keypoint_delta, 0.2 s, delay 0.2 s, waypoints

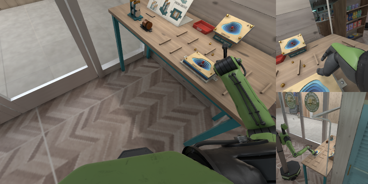R 469 466 489, 5 66 75, 100 -2 -5, 19, tips 15 23 124, 15 70 126, 6 43 74, -10 40 66. Base. Head -8 58. Camera 540, 0 85 53, 100 0 0

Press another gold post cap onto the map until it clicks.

R525519570485502498495502502t500500500i500499500m500500499r500500499 B500500500 E501499
